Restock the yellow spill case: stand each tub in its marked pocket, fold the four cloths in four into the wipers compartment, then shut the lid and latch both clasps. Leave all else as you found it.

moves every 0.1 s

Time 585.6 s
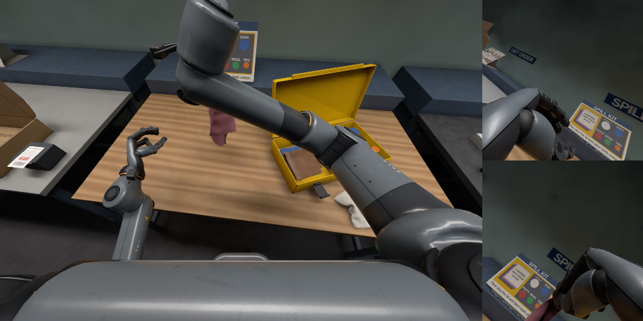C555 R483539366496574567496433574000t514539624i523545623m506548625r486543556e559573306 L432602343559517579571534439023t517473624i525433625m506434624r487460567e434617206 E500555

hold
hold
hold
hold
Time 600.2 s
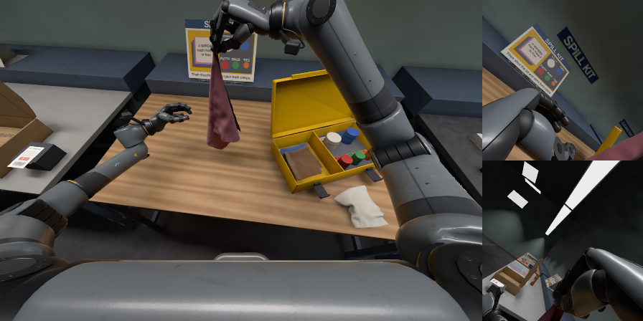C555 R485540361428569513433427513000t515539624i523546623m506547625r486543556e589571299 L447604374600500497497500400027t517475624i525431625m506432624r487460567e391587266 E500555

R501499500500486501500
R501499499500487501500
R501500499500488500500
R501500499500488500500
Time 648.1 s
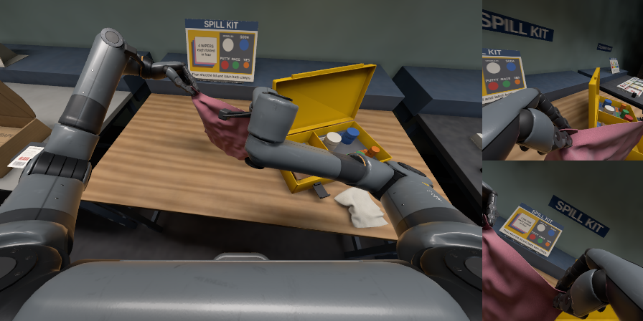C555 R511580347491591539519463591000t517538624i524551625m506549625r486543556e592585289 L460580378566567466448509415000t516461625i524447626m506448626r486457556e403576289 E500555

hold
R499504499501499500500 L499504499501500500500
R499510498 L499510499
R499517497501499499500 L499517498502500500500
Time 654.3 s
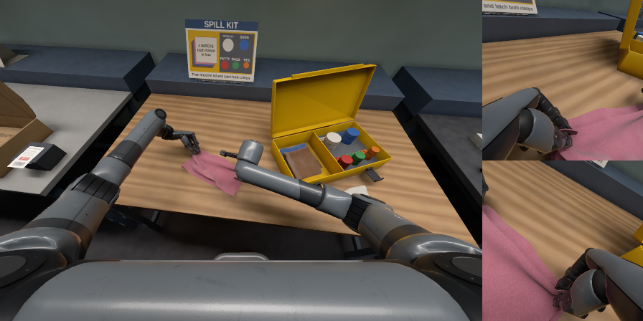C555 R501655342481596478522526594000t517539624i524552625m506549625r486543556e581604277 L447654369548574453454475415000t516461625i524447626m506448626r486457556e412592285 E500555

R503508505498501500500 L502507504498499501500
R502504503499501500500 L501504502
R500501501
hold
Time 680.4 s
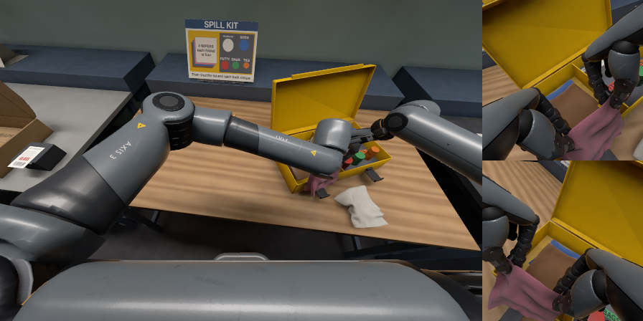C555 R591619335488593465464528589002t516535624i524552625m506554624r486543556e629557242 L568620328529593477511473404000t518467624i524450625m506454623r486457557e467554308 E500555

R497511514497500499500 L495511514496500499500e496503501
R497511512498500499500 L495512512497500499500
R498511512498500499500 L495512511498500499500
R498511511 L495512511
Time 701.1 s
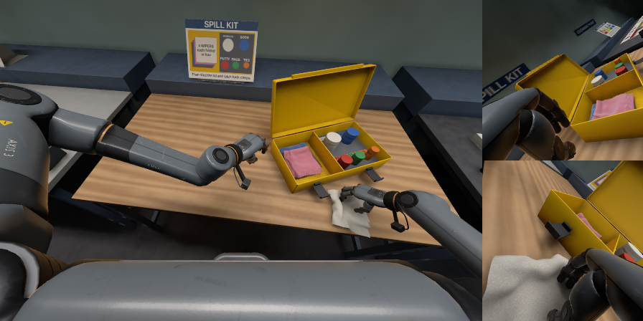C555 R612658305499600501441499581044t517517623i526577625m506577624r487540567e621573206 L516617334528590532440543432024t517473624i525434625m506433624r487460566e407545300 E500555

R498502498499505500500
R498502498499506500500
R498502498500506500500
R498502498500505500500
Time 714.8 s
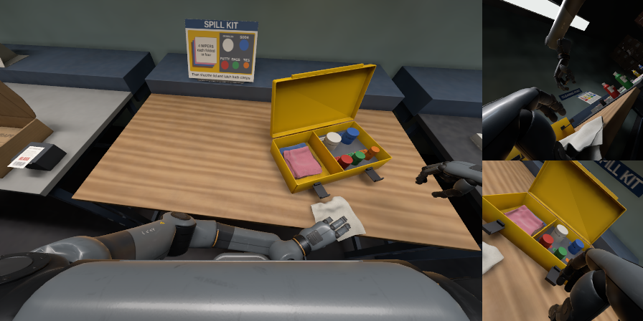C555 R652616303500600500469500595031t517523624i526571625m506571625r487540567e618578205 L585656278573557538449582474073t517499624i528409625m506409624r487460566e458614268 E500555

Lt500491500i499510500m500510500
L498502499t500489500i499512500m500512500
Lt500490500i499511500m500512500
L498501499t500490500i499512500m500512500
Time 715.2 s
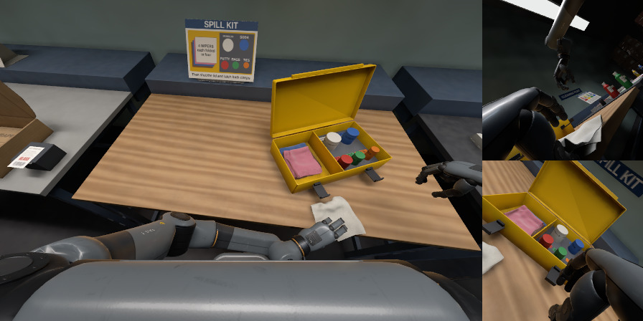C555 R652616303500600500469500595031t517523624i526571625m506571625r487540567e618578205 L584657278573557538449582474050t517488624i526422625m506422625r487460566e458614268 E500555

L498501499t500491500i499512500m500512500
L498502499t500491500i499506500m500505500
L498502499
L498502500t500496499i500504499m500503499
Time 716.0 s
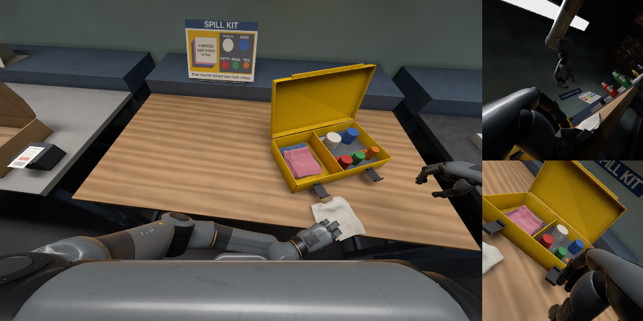C555 R652616303500600500469500595031t517523624i526571625m506571625r487540567e618578205 L583658277573557538449582474013t518468622i525440623m506439623r487460565e457614268 E500555

L498502499t499505502i501494502m500495502
L498502499
hold
L499501499m500499500
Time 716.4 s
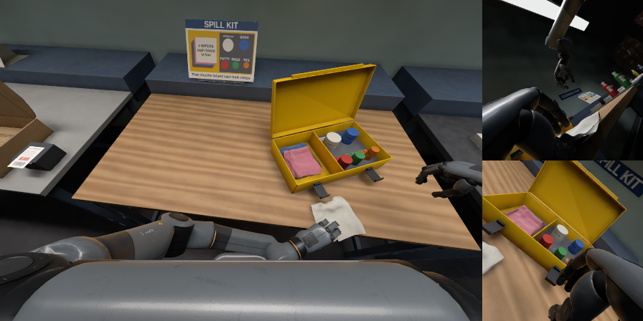C555 R652616303500600500469500595031t517523624i526571625m506571625r487540567e618578205 L582659277573557538449582474023t517474623i525434625m506434625r487460567e456614268 E500555

hold
hold
hold
L499499500t500495500i499506500m500505500
L498499500
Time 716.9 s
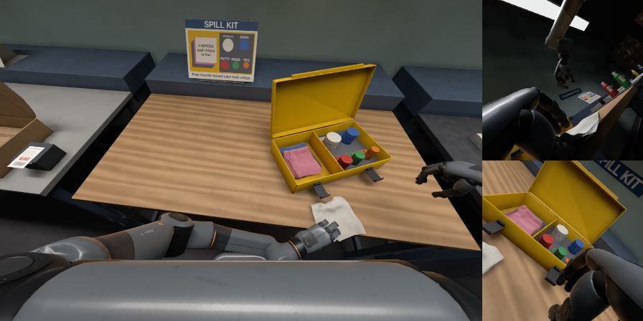C555 R652616303500600500469500595031t517523624i526571625m506571625r487540567e618578205 L582659277573557538449582474018t517471624i525437625m506436625r487460567e456614268 E500555

L497500500t500495500i499507499m500505500
L497500500t500496500i499507499m500505500
L498499500t500496500m500505500
L498499500t500496500i500504500m500505500
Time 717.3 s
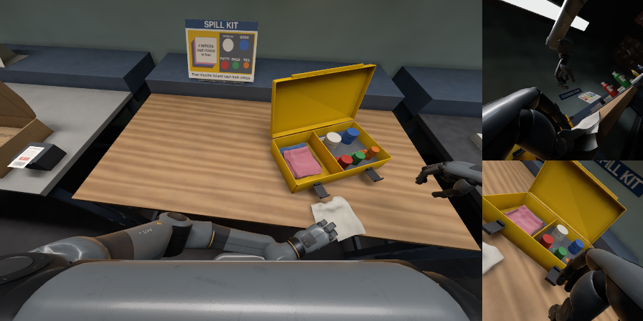C555 R652616303500600500469500595031t517523624i526571625m506571625r487540567e618578205 L581659277573557538449582474007t517466624i524444624m506442625r487460567e455614268 E500555

Lt500495500i500504500m500505500
Lt500495500i500504500m500505500
Lt500495500i500505500m500505500
Lt500495500i500505500m500506500
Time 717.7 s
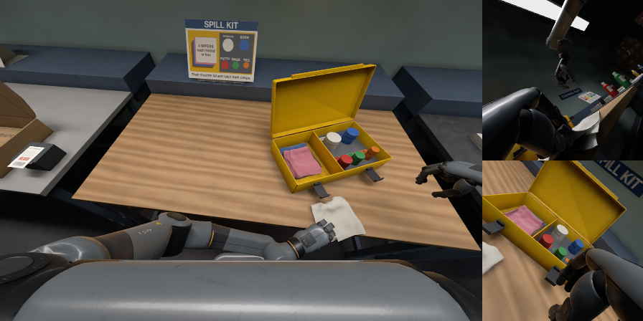C555 R652616303500600500469500595031t517523624i526571625m506571625r487540567e618578205 L581658277573557538449582474000t517463624i524447625m506448625r487460567e455614268 E500555

Lt500493500i500505499
Lt501493498m500503498
Lt502485495i499509497m500508496r500499498
Lt502479492i499513495m500511494r500500497
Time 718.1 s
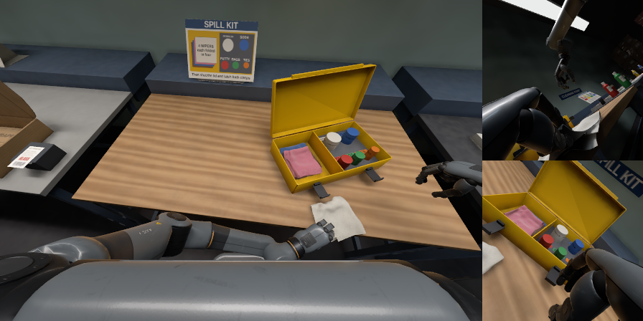C555 R652616303500600500469500595031t517523624i526571625m506571625r487540567e618578205 L581658277573557538449582474000t516462625i524449625m506449626r487460566e455614268 E500555

Lt503477492i499513495m500512494r500500497
Lr500500497
L500499500r500500497
L500496501r500500497
L501493502r500500497
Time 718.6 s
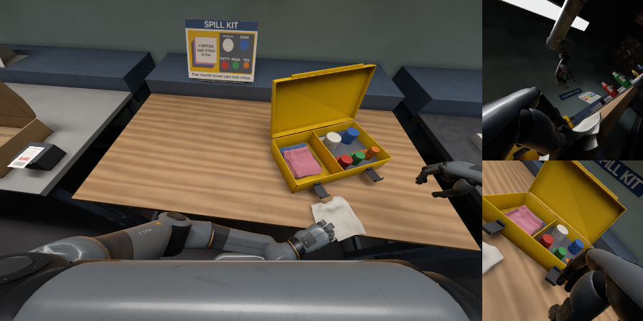C555 R652616303500600500469500595031t517523624i526571625m506571625r487540567e618578205 L581658277573557538449582474000t516462625i524449625m506449626r487460561e454614268 E500555

L501490503r500500497
L501489503
L502488503r500499498
L502488503
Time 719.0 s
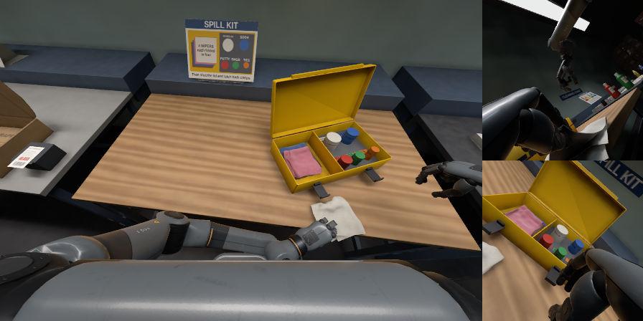C555 R652616303500600500469500595031t517523624i526571625m506571625r487540567e618578205 L581653278573557538449582474000t516462625i524449625m506449626r487459558e453614269 E500555

L502488502r500499499
L502489503r500499499
L502488503r500499499
L501489503r500499499
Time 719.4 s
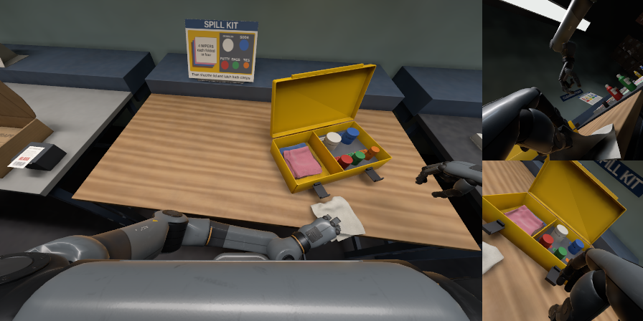C555 R652616303500600500469500595031t517523624i526571625m506571625r487540567e618578205 L582648279573557538449582474000t516462625i524449625m506449626r487458557e452614270 E500555

L501490502
L501492502
L501495501
hold
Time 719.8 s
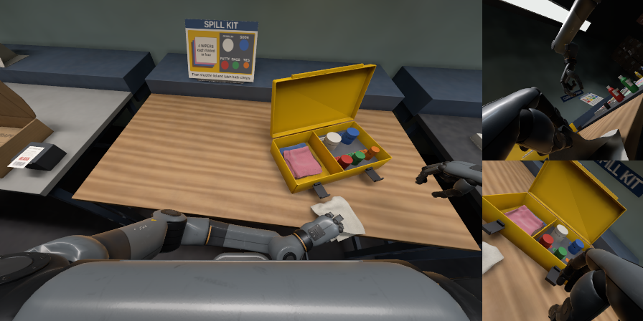C555 R652616303500600500469500595031t517523624i526571625m506571625r487540567e618578205 L583645280573557538449582474000t516462625i524449625m506449626r486457556e452614270 E500555

L500499500
hold
hold
hold
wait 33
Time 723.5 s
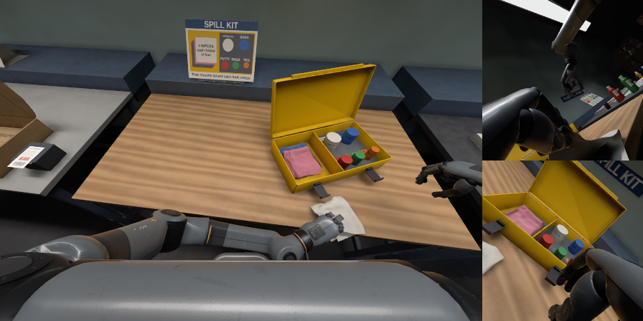C555 R652616303500600500469500595031t517523624i526571625m506571625r487540567e618578205 L583645280573557538449582474000t516462625i524449625m506449626r486457556e452614270 E500555

L501495501
L503490502500500501500
L505485504499500502500
L507481505499500502500
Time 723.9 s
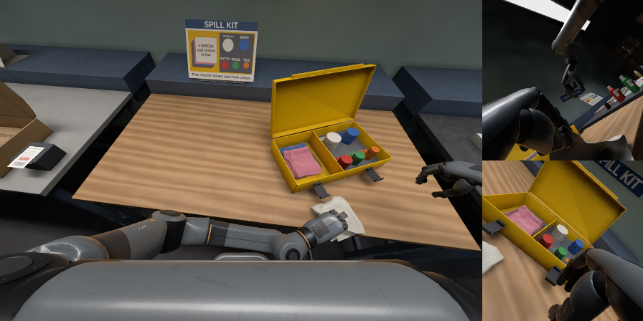C555 R652616303500600500469500595031t517523624i526571625m506571625r487540567e618578205 L584641281572558538448581473000t516462625i524449625m506449626r486457556e452614270 E500555

L507480505499500502500
L507480505499500502500
L507479505499500502500
L507479506499499502500
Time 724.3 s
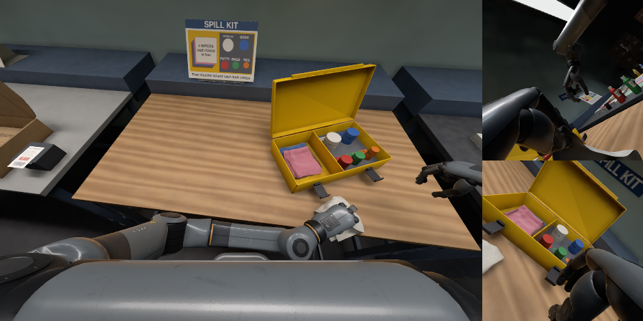C555 R652616303500600500469500595031t517523624i526571625m506571625r487540567e618578205 L588631283570561536445579472000t516462625i524449625m506449626r486457556e453614268 E500555

L507480505499499502500
L507480505499500502500
L507480505499500502500
L506479505
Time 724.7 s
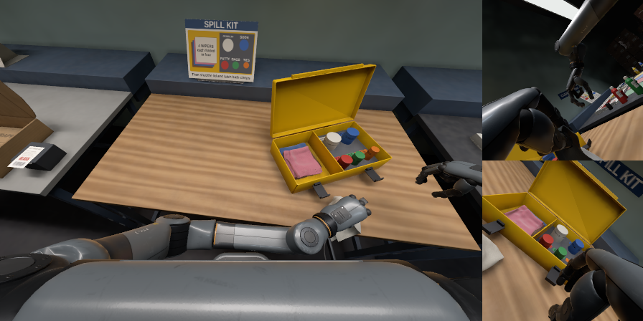C555 R652616303500600500469500595031t517523624i526571625m506571625r487540567e618578205 L591623285568564536443577471000t516462625i524449625m506449626r486457556e455615267 E500555

L506478505499500501500e508494509
L506479505499500502500e508489518
L506479505499500502500e508485524
L506479505499500502500e508482525
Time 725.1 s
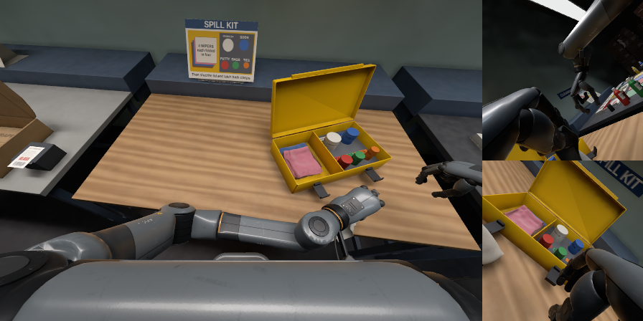C555 R652616303500600500469500595031t517523624i526571625m506571625r487540567e618578205 L594613288567566535442575470000t516462625i524449625m506449626r486457556e459610274 E500555

L505479505e508480526
L505478504499500501500e508479526
L504478505499500502500e508478525
L504478505e507476524
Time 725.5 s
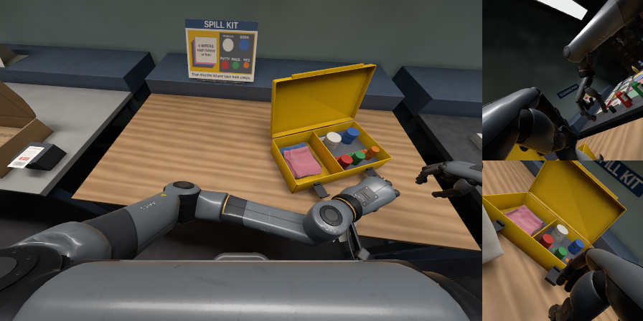C555 R652616303500600500469500595031t517523624i526571625m506571625r487540567e618578205 L596604290565568534440574469000t516462625i524449625m506449626r486457556e462601285 E500555

L503479506500501501500e506474523
L503478506500501501500e506473522
L503477506499500501500e506472520
L503475506499500501500e506476516
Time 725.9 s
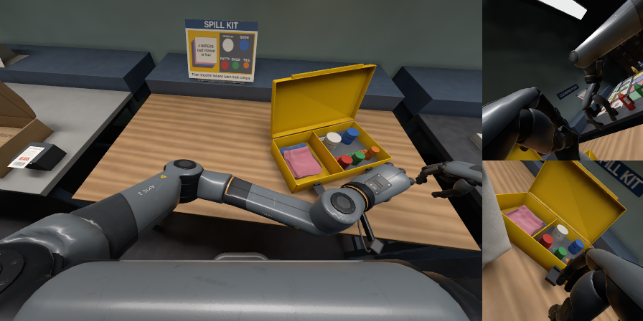C555 R652616303500600500469500595031t517523624i526571625m506571625r487540567e618578204 L597595293565569533439572469000t516462625i524449625m506449626r486457556e465590294 E500555

L503473508499500502500
L503472508500501502500
L503472508500501501500
L503472508499500501500e505481509
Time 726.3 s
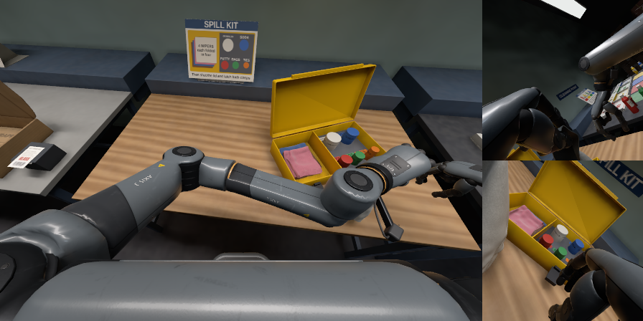C555 R652616303500600500469500595031t517523624i526571625m506571625r487540567e618578205 L599584297563570532437571469000t516462625i524449625m506449626r486457556e467582299 E500555

L503472508499500501500
L503472508500501501500
L503472508500501501500
L503472508499500502500
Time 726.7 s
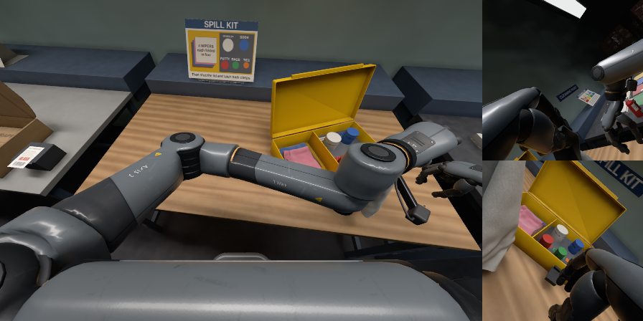C555 R652616303500600500469500595031t517523624i526571625m506571625r487540567e618578205 L600570301562572531435569469000t516462625i524449625m506449626r486457556e469574302 E500555

L502473508e504478507
L501473508500500501500
L500472509500500501500
L499472510
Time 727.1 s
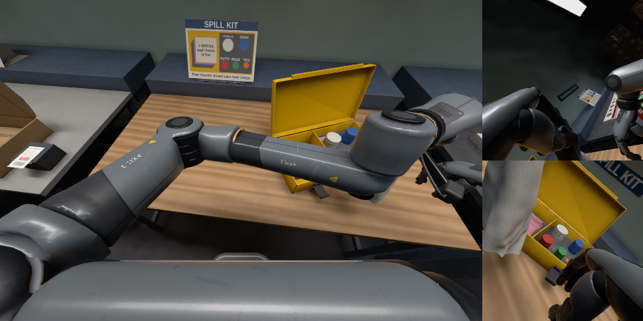C555 R652616303500600500469500595031t517523624i526571625m506571625r487540567e618578205 L601560304561573530434568468000t516462625i524449625m506449626r486457556e471565305 E500555

L497473510
L495473509500500501500e498481505
L494473509e497480505
L494473510500499500500e495480505
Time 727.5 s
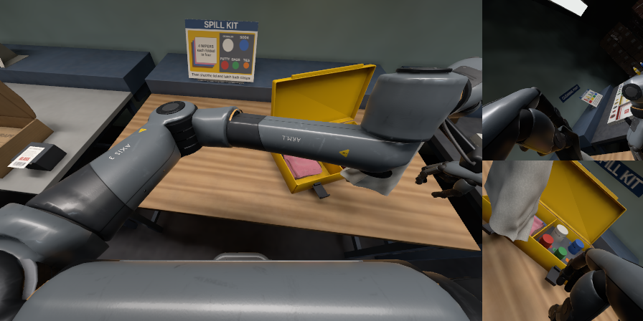C555 R652616303500600500469500595031t517523624i526571625m506571625r487540567e618578205 L599547309560574530433567468000t516462625i524449625m506449626r486457556e470558307 E500555

L493476510e494477505
L492477509500499500500e492471506
L492478509e492475505
L493479508500499500500e494482503
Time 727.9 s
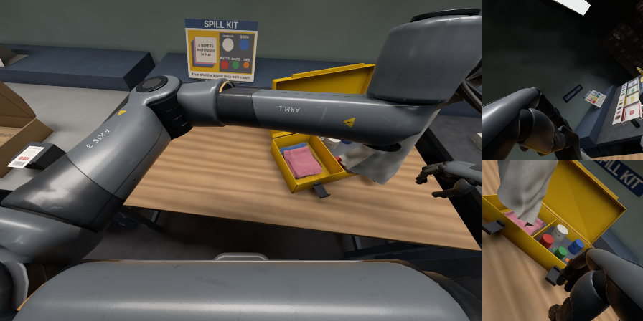C555 R652616303500600500469500595031t517523624i526571625m506571625r487540567e618578205 L596537313560574531434567467000t516462625i524449625m506449626r486457556e467547309 E500555

L494483506e494485502
L496489504e495487501
L498495503
L499498501
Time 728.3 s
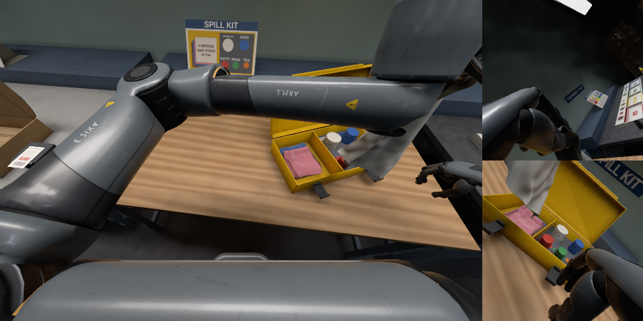C555 R652616303500600500469500595031t517523624i526571625m506571625r487540567e618578205 L595533315560574531434567466000t516462625i524449625m506449626r486457556e465542309 E500555

hold
hold
hold
hold
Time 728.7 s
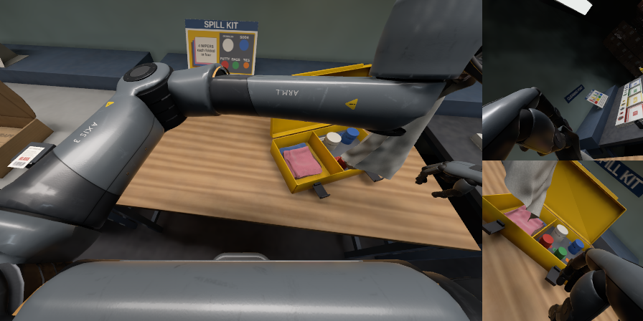C555 R652616303500600500469500595031t517523624i526571625m506571625r487540567e618578205 L595533315560574531434567466000t516462625i524449625m506449626r486457556e465542309 E500555

hold
hold
hold
hold
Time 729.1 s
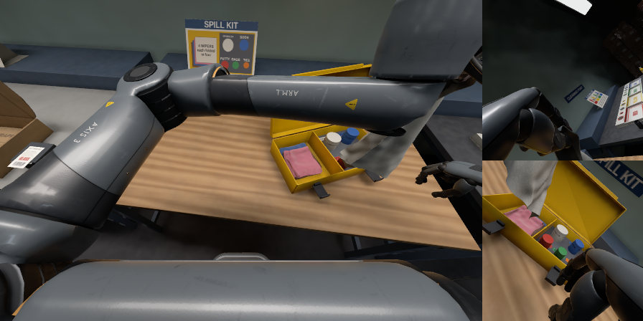C555 R652616303500600500469500595031t517523624i526571625m506571625r487540567e618578205 L595533315560574531434567466000t516462625i524449625m506449626r486457556e465542309 E500555

hold
hold
hold
hold
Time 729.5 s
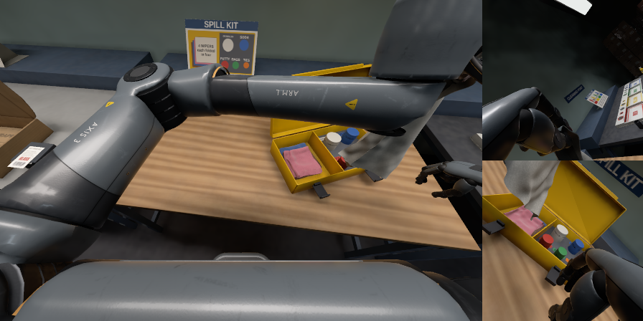C555 R652616303500600500469500595031t517523624i526571625m506571625r487540567e618578205 L595533315560574531434567466000t516462625i524449625m506449626r486457556e465542309 E500555

hold
hold
hold
hold
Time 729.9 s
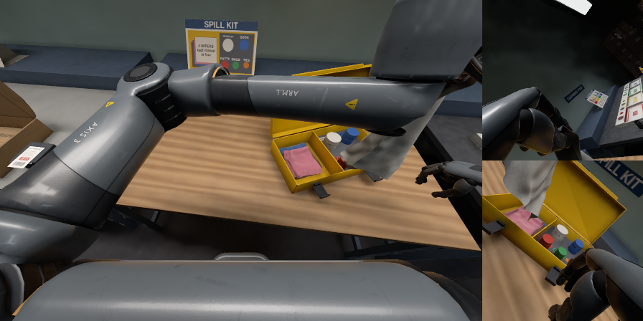C555 R652616303500600500469500595031t517523624i526571625m506571625r487540567e618578205 L595533315560574531434567466000t516462625i524449625m506449626r486457556e465542309 E500555

hold
hold
hold
hold
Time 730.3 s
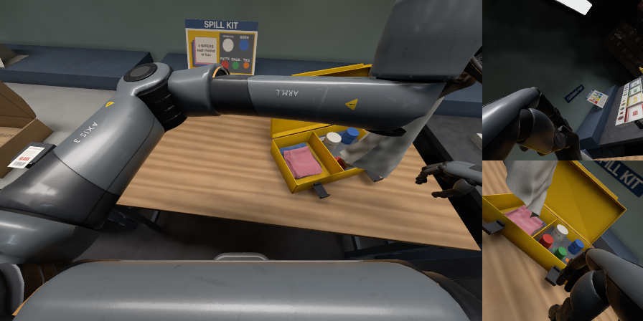C555 R652616303500600500469500595031t517523624i526571625m506571625r487540567e618578205 L595533315560574531434567466000t516462625i524449625m506449626r486457556e465542309 E500555

hold
hold
hold
hold
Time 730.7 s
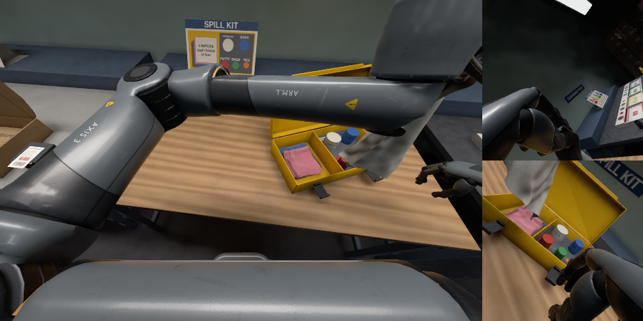C555 R652616303500600500469500595031t517523624i526571625m506571625r487540567e618578205 L595533315560574531434567466000t516462625i524449625m506449626r486457556e465542309 E500555

hold
hold
hold
hold
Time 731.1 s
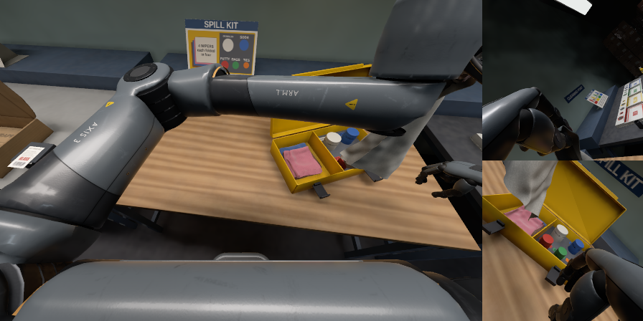C555 R652616303500600500469500595031t517523624i526571625m506571625r487540567e618578205 L595533315560574531434567466000t516462625i524449625m506449626r486457556e465542309 E500555

hold
hold
hold
hold
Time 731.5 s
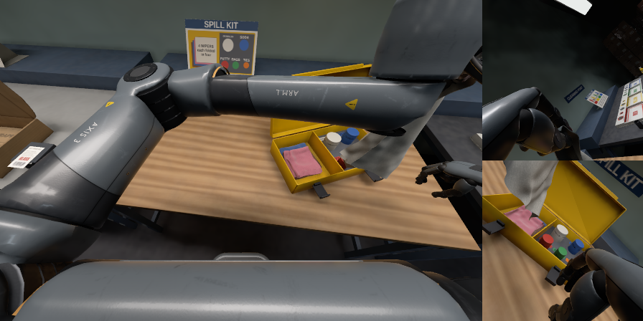C555 R652616303500600500469500595031t517523624i526571625m506571625r487540567e618578205 L595533315560574531434567466000t516462625i524449625m506449626r486457556e465542309 E500555

hold
hold
hold
R497499501500500501500 L497500501
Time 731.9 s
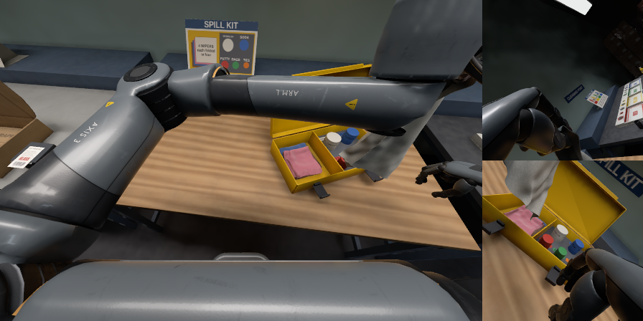C555 R652616303500600500469500595031t517523624i526571625m506571625r487540567e618578205 L595533315560574531434567466000t516462625i524449625m506449626r486457556e465542309 E500555

R495498503501501502500 L494499503500499500500
R492497505502502503500 L490498505
R490496506503502505500 L487498506500499500500
R488495508504503506500 L484498507499498500500
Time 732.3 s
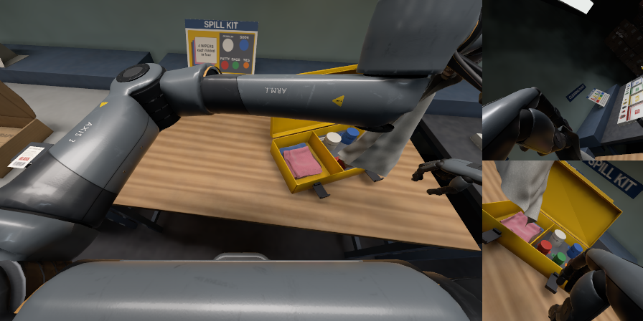C555 R648615305495600503471496596031t517523624i526571625m506571625r487540567e618579205 L591533317559574532435567466000t516462625i524449625m506449626r486457556e462542310 E500555

R486495509504504507500 L482498508
R483494511505504508500 L479497509500498500500
R480493512506504509500 L476496511e477499503
R479493513507505509500 L472497513500497501500e475498502
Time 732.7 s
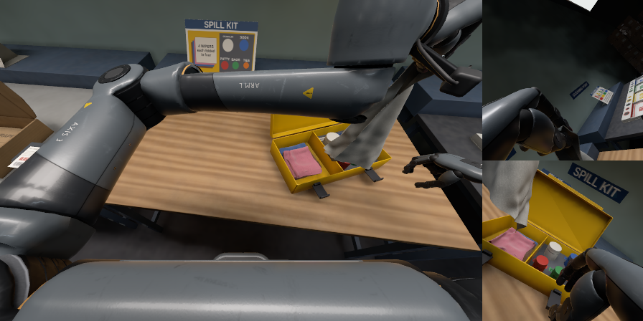C555 R640612311483598512479484596031t517523624i526571625m506571625r487540567e616583205 L580532322558574534436567463000t516462625i524449625m506449626r486457556e453544311 E500555

R478492514507505510500 L470497514500496501500e474498501
R478492514507505511500 L469497514500497500500
R478492514506506510500 L470496513500497500500
R478493514506506510500e492508498 L470499513500496500500
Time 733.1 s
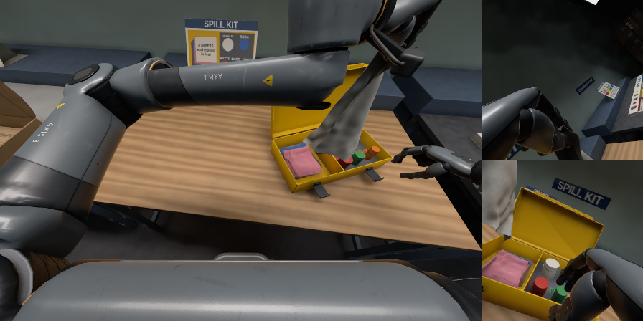C555 R630608318470592523490473596031t517523624i526571625m506571625r487540567e613588204 L567530327556574537438567460000t516462625i524449625m506449626r486457556e442543311 E500555

R478493514507505510500 L469499513500496500500
R478493514507505510500 L469499513500497500500
R477493514507505510500 L469499513500497501500
R478492514507505510500 L469499513500496501500e473500494
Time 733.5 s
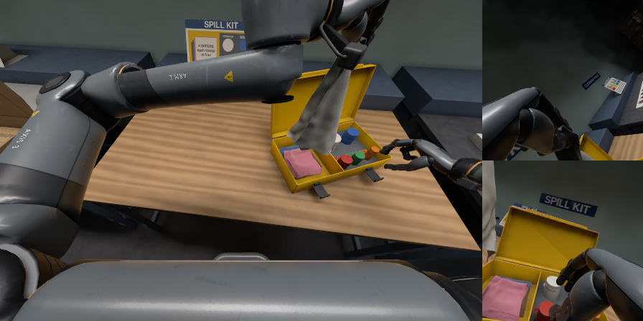C555 R620605324458584535502463593031t517523624i526571625m506571625r487540567e609593204 L554530333554574540440567457000t516462625i524449625m506449626r486457556e430545310 E500555

R478493514507505510500 L469500512500496500500e472500493
R478493514507506511500 L469501512500496500500
R477493514507506511500 L469501512500495500500
R477493513507505510500 L469501512500495500500
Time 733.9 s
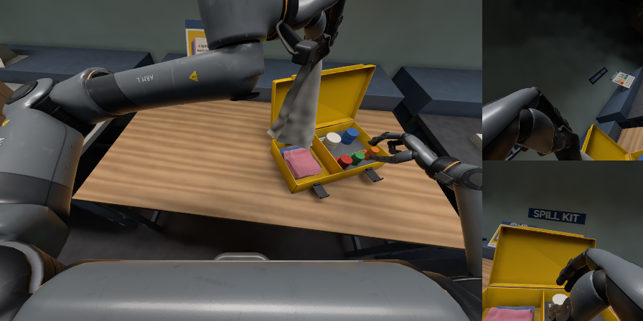C555 R610602331449572547516455588031t517523624i526571625m506571625r487540567e604599205 L540531339552574543443568453000t516462625i524449625m506449626r486457556e419547306 E500555

R477493514507505510500 L469501512500496501500
R478493514507505510500 L469501512499496501500
R477493514507505510500 L470501512499496500500e476499486
R475494514506505510500 L469501512500496500500e475498485
